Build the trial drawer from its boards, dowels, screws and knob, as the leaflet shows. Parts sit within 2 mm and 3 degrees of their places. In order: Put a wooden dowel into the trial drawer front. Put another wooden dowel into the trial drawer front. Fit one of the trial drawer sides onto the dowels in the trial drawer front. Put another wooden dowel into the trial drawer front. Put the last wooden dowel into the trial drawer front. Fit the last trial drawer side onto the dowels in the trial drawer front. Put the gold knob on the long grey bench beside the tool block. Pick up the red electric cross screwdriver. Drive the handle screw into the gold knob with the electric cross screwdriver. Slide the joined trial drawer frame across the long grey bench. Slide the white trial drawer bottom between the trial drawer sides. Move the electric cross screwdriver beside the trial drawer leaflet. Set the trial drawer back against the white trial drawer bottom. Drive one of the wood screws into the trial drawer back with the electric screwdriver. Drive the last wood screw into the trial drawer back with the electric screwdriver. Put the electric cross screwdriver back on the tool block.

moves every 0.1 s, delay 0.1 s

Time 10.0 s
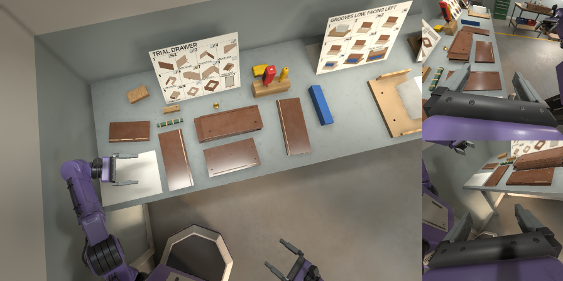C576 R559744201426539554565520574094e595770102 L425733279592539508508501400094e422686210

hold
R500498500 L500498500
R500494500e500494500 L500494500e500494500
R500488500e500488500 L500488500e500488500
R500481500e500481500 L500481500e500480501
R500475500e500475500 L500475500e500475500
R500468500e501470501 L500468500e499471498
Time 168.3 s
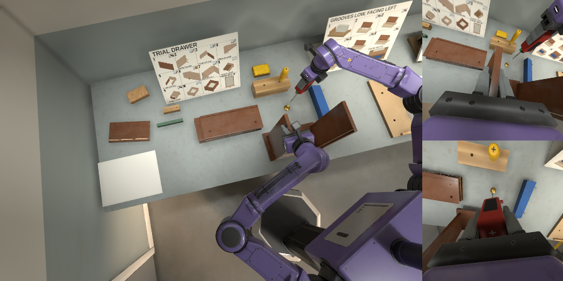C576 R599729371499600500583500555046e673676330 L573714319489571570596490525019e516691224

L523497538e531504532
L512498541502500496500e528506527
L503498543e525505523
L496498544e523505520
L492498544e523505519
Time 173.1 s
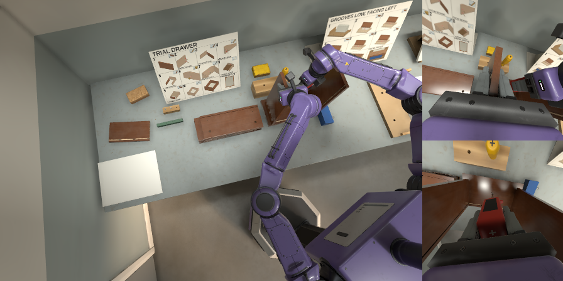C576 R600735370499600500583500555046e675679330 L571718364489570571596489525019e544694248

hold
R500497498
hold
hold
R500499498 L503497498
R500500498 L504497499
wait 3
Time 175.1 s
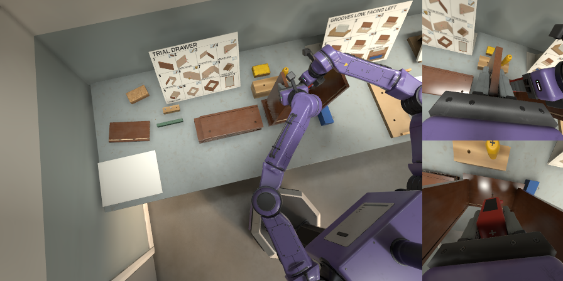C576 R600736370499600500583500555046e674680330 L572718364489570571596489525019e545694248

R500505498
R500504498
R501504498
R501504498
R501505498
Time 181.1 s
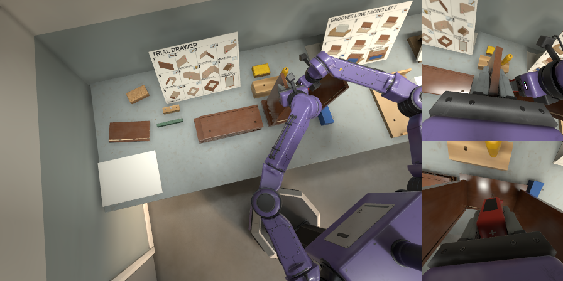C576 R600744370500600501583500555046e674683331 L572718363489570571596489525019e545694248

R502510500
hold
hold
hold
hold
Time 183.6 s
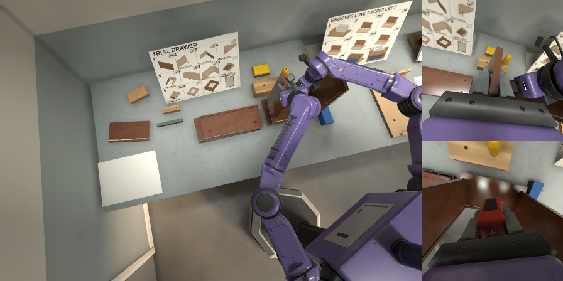C576 R600745370500600501582500557046e674684331 L572719364490568572596488524020e545695248

hold
hold
hold
R501510500
hold
hold
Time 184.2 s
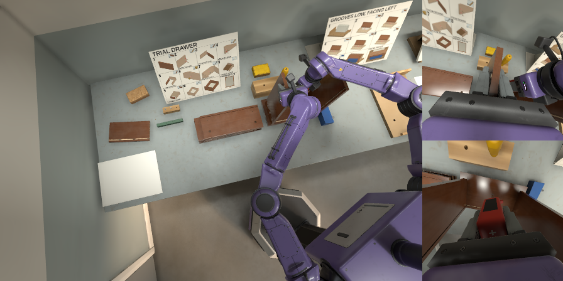C576 R600745370500600501582500557046e674684331 L572719364490569572596488524020e545695248

hold
R502499499
R502487499
R505473500
R509459500
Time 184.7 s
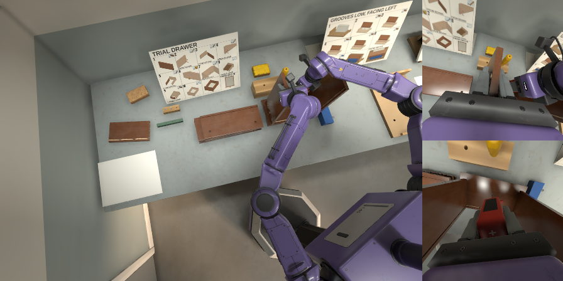C576 R600744370499600500583500556046e675683331 L572719364490569572596488525020e545695248

R512448500503500501500
R513443500505500503500
R512440502509500505500
R511439504512500507500
R509444504513500508500
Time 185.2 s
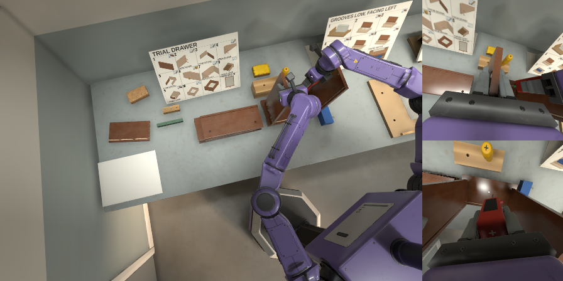C576 R604727371498600504583500555046e680676329 L572719364489570571596489525020e545694248

R507452503512500507500
R505468500508500505500
R502482499
hold
hold
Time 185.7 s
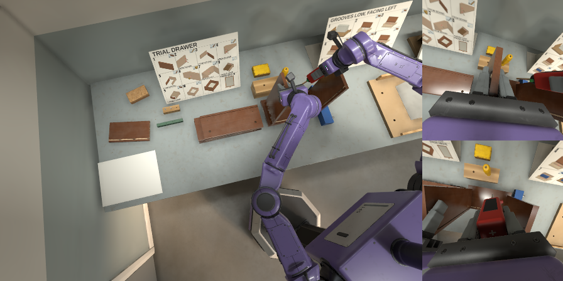C576 R607710373489598518583499555046e687671327 L572719364489570571596489525020e545694248

hold
hold
hold
L501497497500501499500
L501497496499501501500
L500498495498502503500
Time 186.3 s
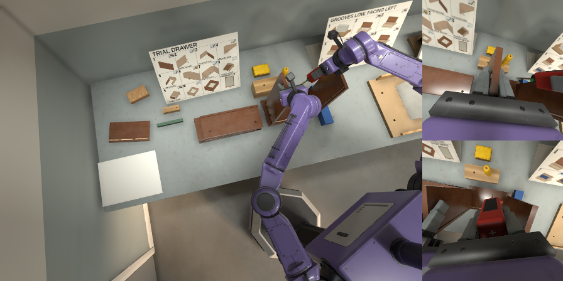C576 R606710373489598518583499555046e687671327 L572719364489570571596489525019e545694248

L500498493498501504500
L502499488499502504500
L504499481499501503500
L506500471
L508502463499501499500
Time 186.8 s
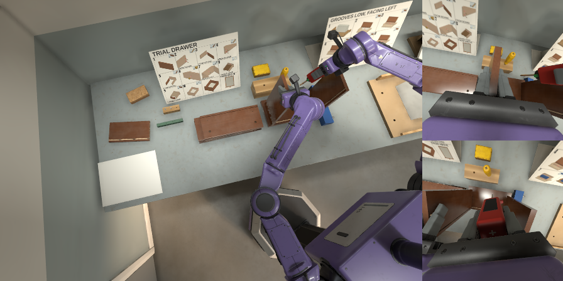C576 R606710373489598518583499555046e687671327 L572719360484569570597498524017e544693248

L509503458499501498500
L510505456
L510507456499501498500
L510509456500501498500
R501498499 L510510457
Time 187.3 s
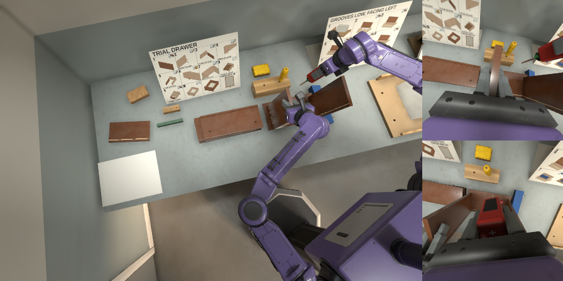C576 R606710373489598518583499555046e687671327 L576720345483568571597499524017e534693242

L510511457
L510511457500501498500
L510510457500501498500e487505487
L510510456e488505487
L509510457500501498500e488502487
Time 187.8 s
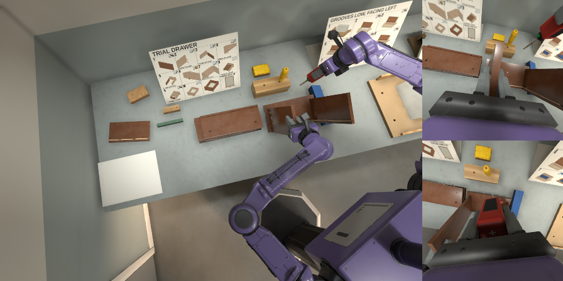C576 R607710373489598518583499555046e687671327 L580725329483566573597499524017e526695235

L509514457500501498500e489505487
L509516459e490504488
L508519460500501497500e493507489
L508521461e494508490
L507525464500501498500e495510490
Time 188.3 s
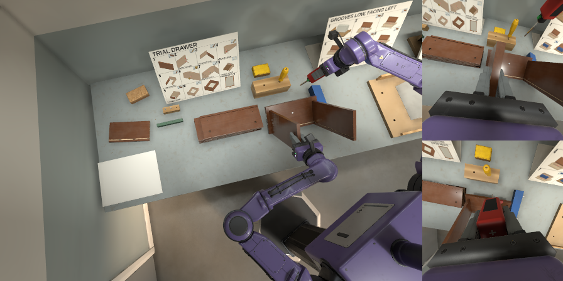C576 R607710373489598518583499555046e687671327 L584729313483564575597499523017e521695230

L506529467500500498500e498513492
L505535473501500498500e500517493
L503541479e501521494
L501547488500500498500e503525495
L499547496501500498500e505526495
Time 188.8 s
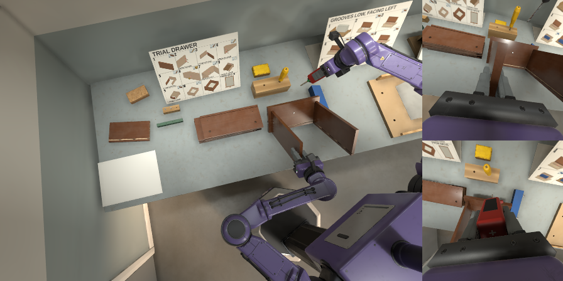C576 R607709372489598518583499555046e687671327 L587740300483562576597499523017e519698227

L499547501e507527495
L498547504501500498500e508528495
L498546506501500498500e509528496
L498544507502500497500e510527496
L498541507e510525496
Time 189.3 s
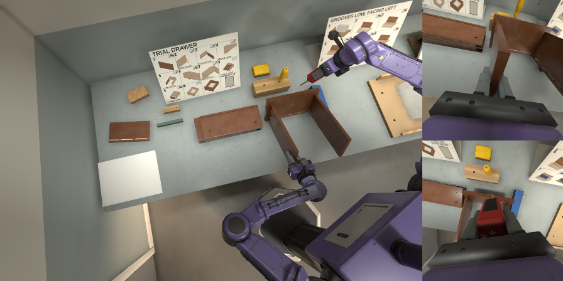C576 R607710372489598518583499555046e687671327 L586757301482560578597500523017e520708225

L498538507501500497500e510523496
L498533505e509520496
L499528503e509518497
L499524502500500497500e507514497
L499523501500499497500e508514498
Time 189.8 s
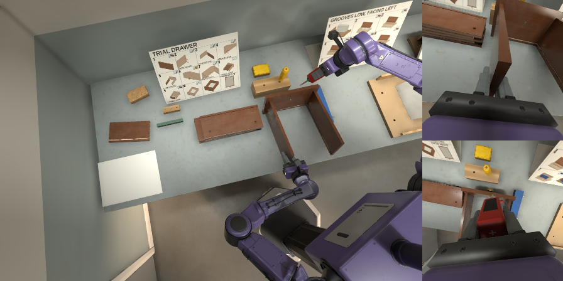C576 R607710373489598518583499555046e687671327 L586771303482558579597499522017e523715224

L499521501e508514498
L500522500e507514497
L500522499500500498500e508513498
L500520498e508512498
L500515498e507509499
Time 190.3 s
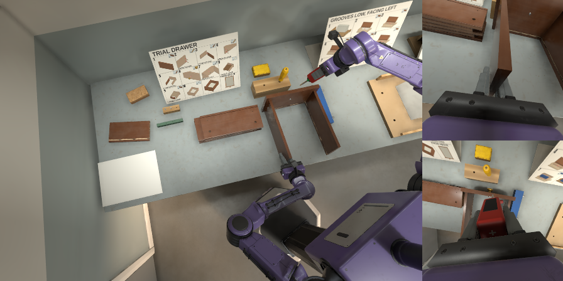C576 R607710373489598518583499555046e687671327 L586780303482557580597499523017e525720223

Le504506499
hold
hold
hold
hold
L494501502500502497500
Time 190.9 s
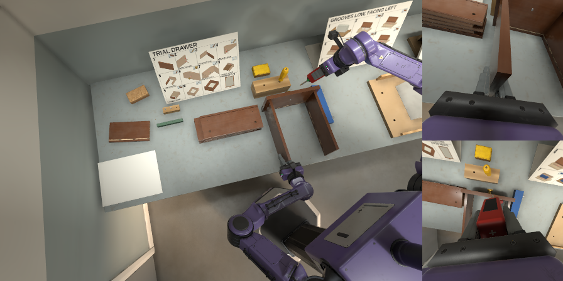C576 R607710373489598518583499555046e687671327 L585783303482557580597499522017e525722222

L488502505501504497500
L482503507502507498500
L479503508502507498500
L479503508503508498500
L479503508503508498500
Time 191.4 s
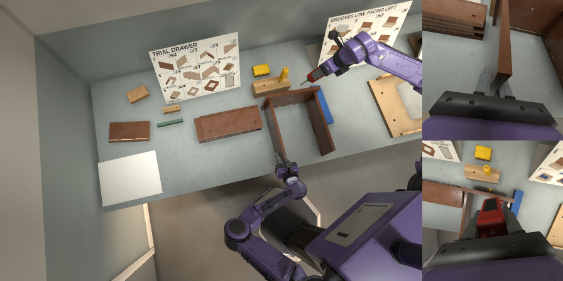C576 R607710373489598518583499555046e687671327 L581784305487556582599499516017e522721219

L480503509503507498500
L482503508503507498500
L487504506
L493505503
hold
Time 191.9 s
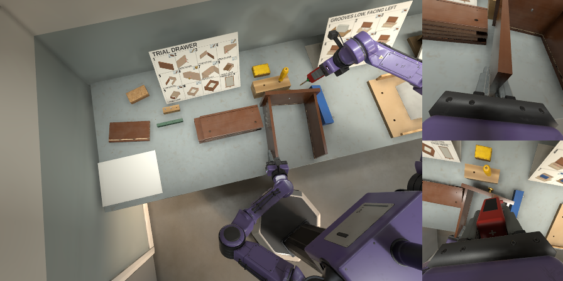C576 R607710373489598518583499555046e687671327 L573786308496553585600498506017e518719213

hold
L500501499499500498500
hold
hold
L500498499501500496500
hold
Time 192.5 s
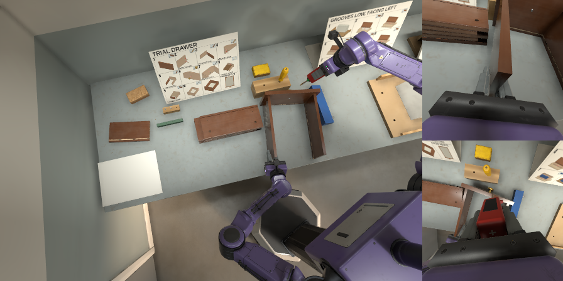C576 R607710373489598518583499555046e687671327 L573786308496552585600499505017e518720213

hold
hold
L500501500500500501523
L500502500499500502500
L500504500498500502500
L500502500498500501500
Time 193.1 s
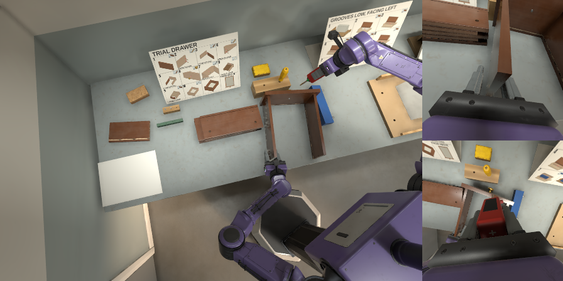C576 R607710373489598518583499555046e687671327 L572786308496552585600499506040e518720213

L501500499
L501497496
L501491490
L501481479
L501469472500501500500
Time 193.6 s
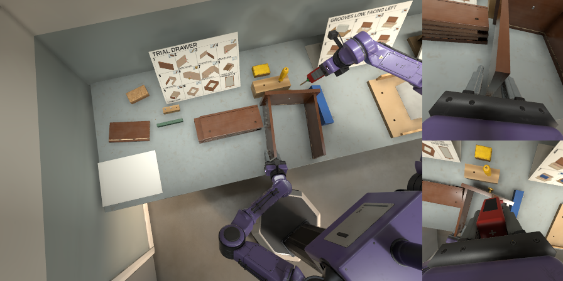C576 R607710373489598518583499555046e687671327 L573786308495554584600500506040e518719213

L501457472499502500500
L499448480497504500530
L496440494494506500500
L488440507491508500500
L475448518487509501500
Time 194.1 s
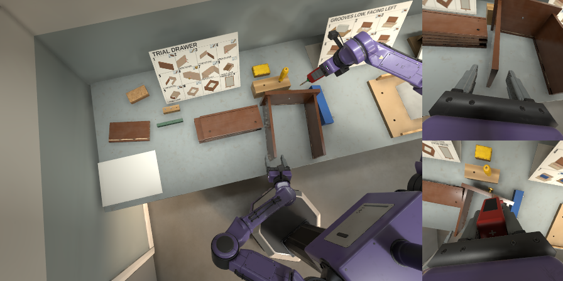C576 R607710373489598518583499555046e687671327 L573771299498556583600500502070e511708208

L461465524485509501500
L448488526486506501500
L442509525488503500500
L440527522490499501500
L442538520492497501500
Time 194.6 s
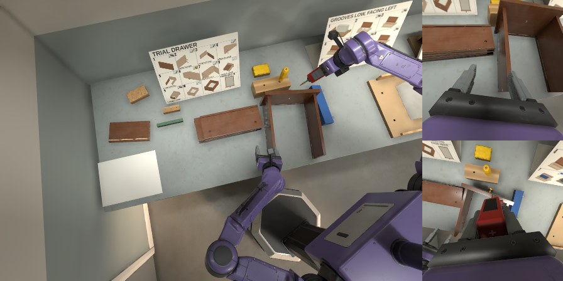C576 R607710373489598518583499555046e687671327 L558759307505569572600501492070e507689206

L447545518494496502500
L454545515496497501500e505519510
L463540512497497501500
L473531508
L484519504499498501500
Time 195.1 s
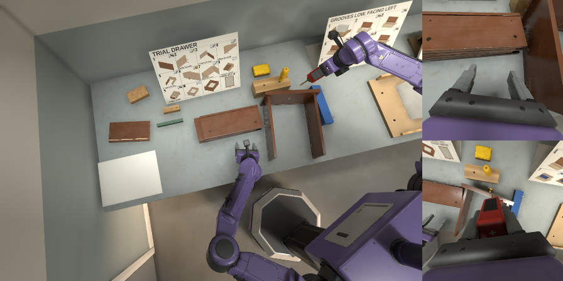C576 R607710373489598518583499555046e687671327 L538775314502575566600501496070e509693210

hold
hold
hold
hold
hold
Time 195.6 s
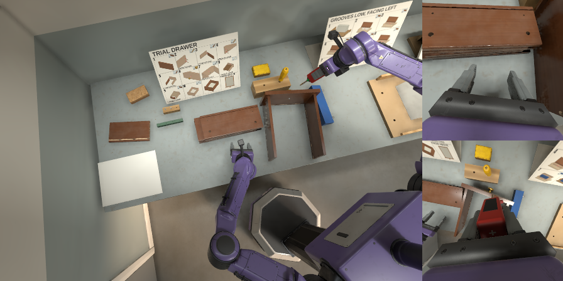C576 R607710373489598518583499555046e687671327 L534780315500576565600502498070e509695211

hold
L500500500
L499501500
hold
L499501500
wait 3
B500500503
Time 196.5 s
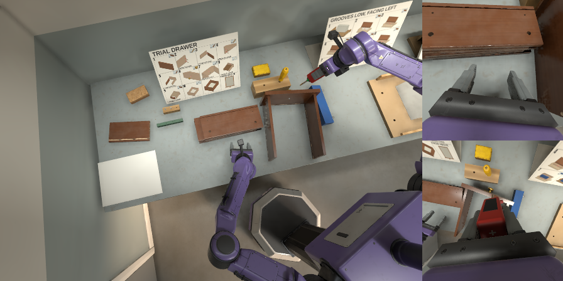C576 R607710373489598518583499555046e687671327 L533780315500576565600502498070e510695212

B500500510
B500500521
R498498499 B500500532
L498500498 B500500542
R497498498 B500500552
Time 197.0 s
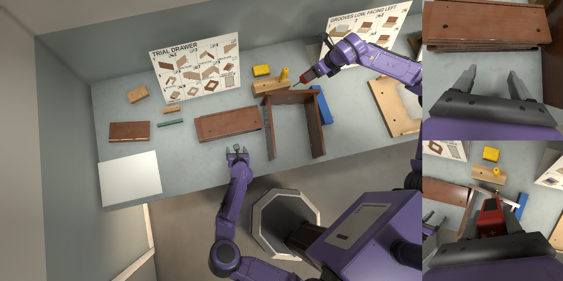C576 R596710371488598517580500560046e681671330 L527780309496576565600502504070e509695205

B500500560
B501500567
L500499499 B501500573
R499499499 L499499499 B500500579
B500500583
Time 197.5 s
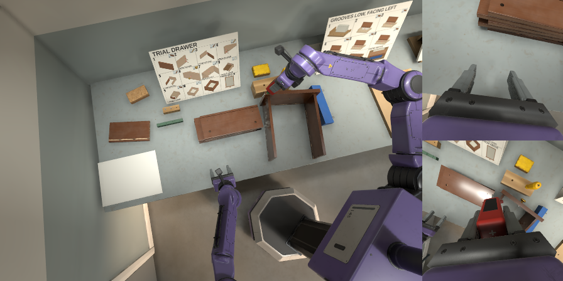C576 R559710358484598514564499577046e653671337 L506780281481576562596502527070e512695178

L500499498 B500500586
B501500587
R500498498 B500500586
B500500584
R501498499 B500500581
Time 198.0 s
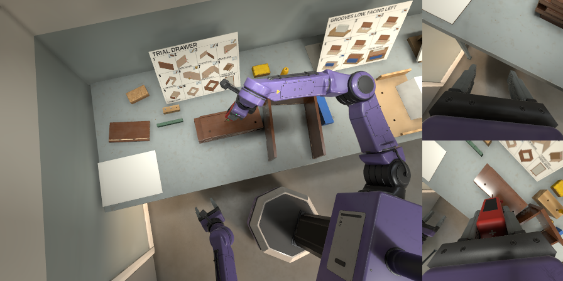C576 R517710328481598509538499592046e614671336 L489780239464576554584502554070e526695143

B501500577
B501500571
B500500565
R501499501 B500500557
B500500547
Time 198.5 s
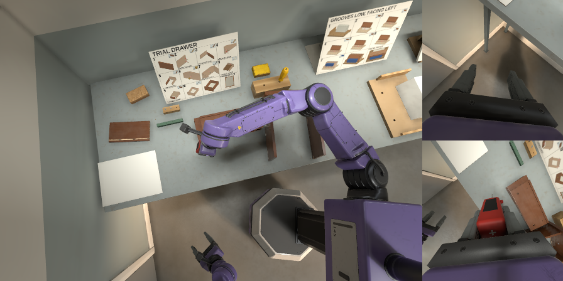C576 R490710294479598504514499599046e580671326 L486780201451576543568502574070e546695117

R502498502 L501499501 B500500537
B500500527
L500500502 B500500517
R502499502 L500500502 B502500505
B507500494
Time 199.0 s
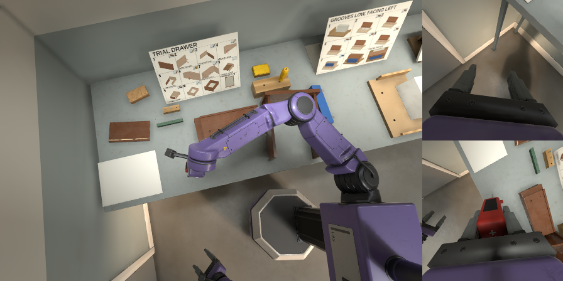C576 R482710279479598501503499600046e566671319 L487780186447576538560502580070e558695107

B516500483
B527499473
R497501502 L498501502 B538499463
L497502502 B547498455
B555497448
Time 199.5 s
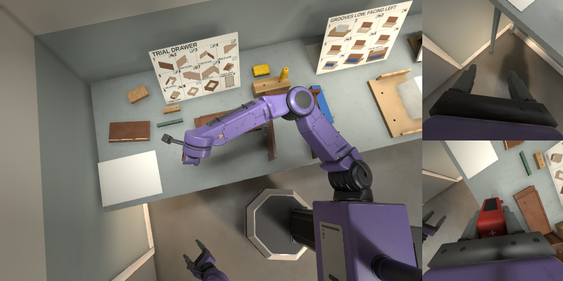C576 R477709291479598503511499599046e564671323 L474780198450576542566502575070e542695112

R500500502 B562497440
L500500502 B567496436
B571496432
R500499502 B572495430
B573495431
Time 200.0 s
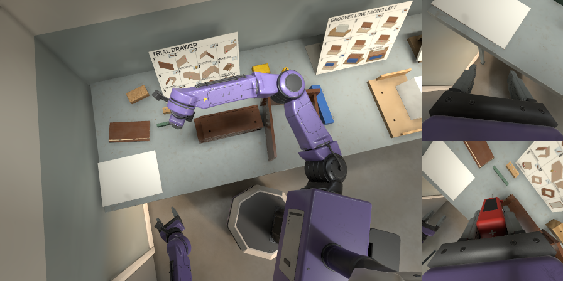C576 R467710326480598508533499594046e560671338 L443780237461576552581502559070e492695136

B571495432
R502498500 B568496437
B562496441
B556497446
B549497454
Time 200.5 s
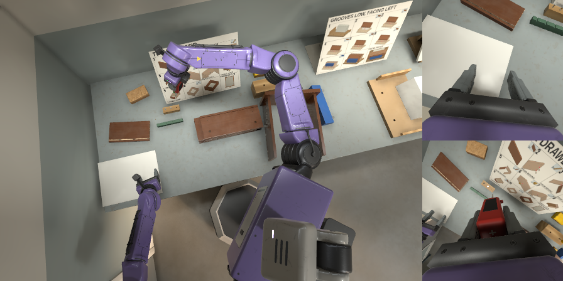C576 R465710365483598512554499584046e557671354 L421781283474576559592502538070e445695174

L502498498 B540498463
B530499472
R501497497 L501498497 B519499484
R501496495 L501498496 B508499493
hold
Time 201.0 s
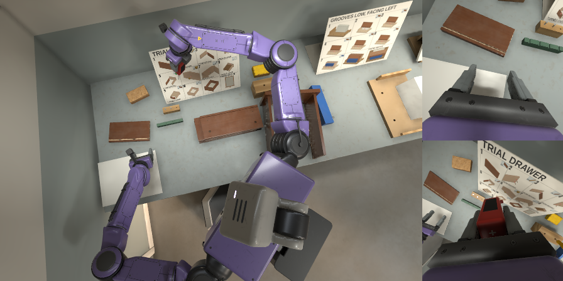C576 R466710383484598513562500578046e557671364 L414781306480576561596502529070e424695199

hold
hold
hold
hold
hold
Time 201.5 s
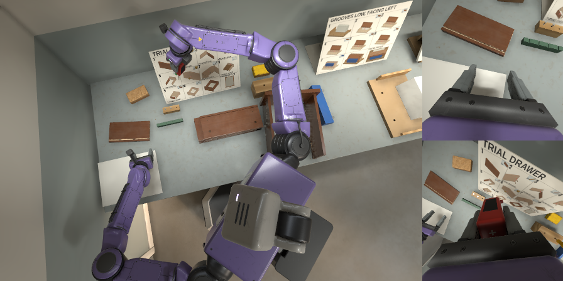C576 R466710382484598514562499578046e557671364 L414780305480576562596502529070e423695199

hold
hold
L487499502498501499500 B500500500
L471500505496502497500
L452501508492503497500e503489524
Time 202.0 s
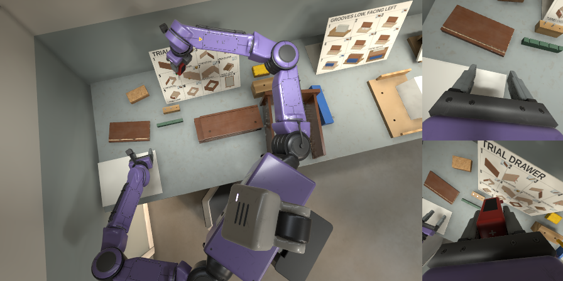C576 R466709382484598514562499578046e557671364 L413781305481577561596502528070e423695199

L441502509490503497500e505501527
L438504509489503497500
L442506508490503496500
L459514505492503497500
L477521503
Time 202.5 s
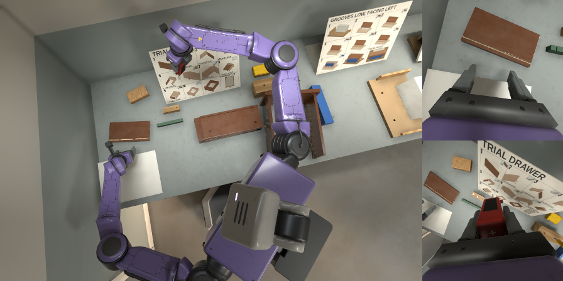C576 R466710382484598514562499578046e557671364 L390782308487585551597501525070e425696210

L492521500
L498514499
hold
hold
hold
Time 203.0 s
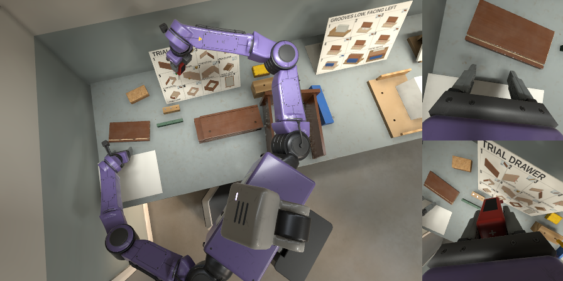C576 R466710382484598514562499578046e557671364 L386788308488587549597500523070e428703215

L500500500
hold
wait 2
L501509498
L501517497
L501521497
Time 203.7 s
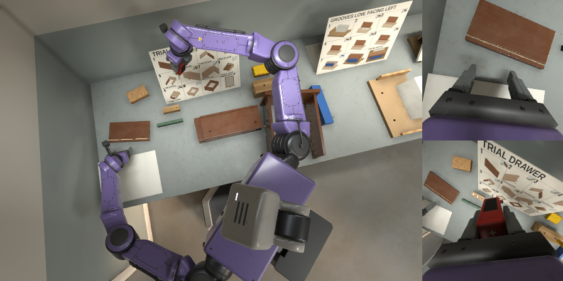C576 R466710382484598514562499578046e557671364 L386789308488587549597500523070e428703215

L501518498
L500511496
L502506492
L502503488
L503503483500500499500
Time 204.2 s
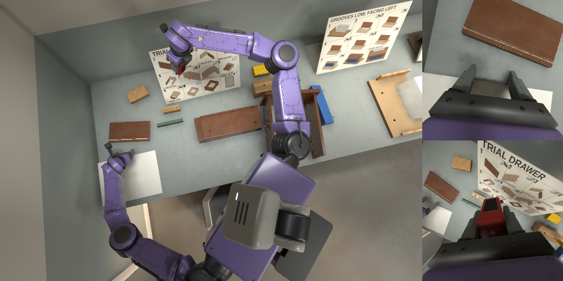C576 R466710382484598514562499578046e557671364 L387794307488586549597500523070e429707216

L504503478
L505503473
L506503469
L507503468
L507503468
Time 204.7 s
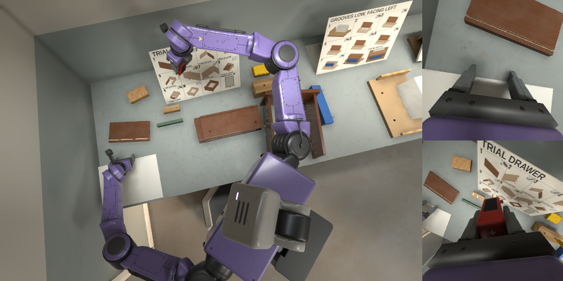C576 R466710382484598514562499578046e557671364 L389794300488586550597500523070e426704208

L507503469
L507504468
L507504468
L507503470
L506503471
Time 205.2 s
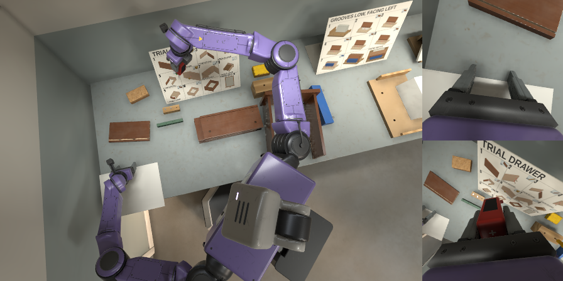C576 R466710382484598514562499578046e557671364 L391794289488586550597500523070e424700198

L505503474
L505503479
L504503483
L503501487
L502495492
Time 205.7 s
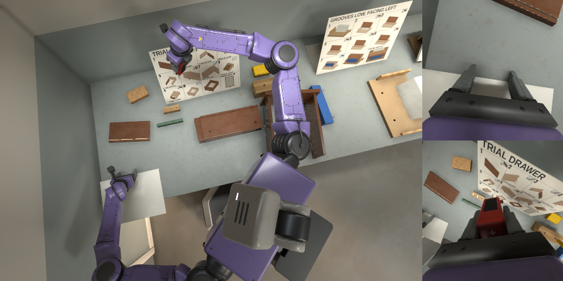C576 R466710382484598514562499578046e557671364 L393794281488586550597500523070e423698190

L501486496
L500476500
L500470501
L500476501
L500485500
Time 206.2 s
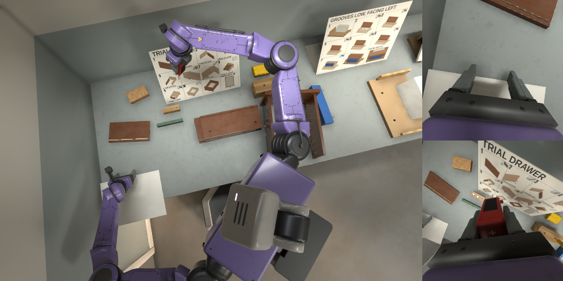C576 R466710382484598514562499578046e557671364 L393788280489586549597500523070e423694188

hold
L500498500
hold
hold
hold
L513502492503502505461
